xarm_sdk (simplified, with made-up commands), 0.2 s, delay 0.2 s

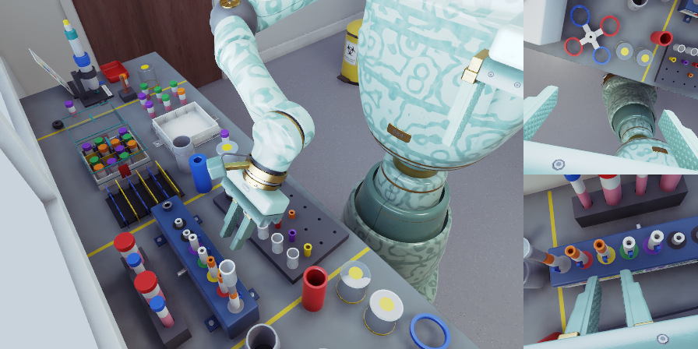R 599 -20 129, 54 -3 -84, -6 -100 0, 22. L 444 258 410, 0 0 -100, 0 -100 0, 110. Base. Camera 768 296 657, -41 -55 -73, -77 64 -4
right.set_servo_cartesian([599.3, -20.2, 128.9, -179.8, -32.8, -3.7])
right.set_gripper_position(172)
left.set_servo_cartesian([444.4, 257.9, 410.1, 179.9, 0.0, 0.0])
left.set_gripper_position(850)
base.move(0.0, 0.0, 0.0)

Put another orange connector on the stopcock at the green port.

right.set_servo_cartesian([508.5, -33.5, 96.7, -179.8, -32.7, -1.7])
left.set_servo_cartesian([444.7, 257.6, 410.2, 180.0, 0.0, 0.0])
base.move(0.1, 0.1, 0.0)
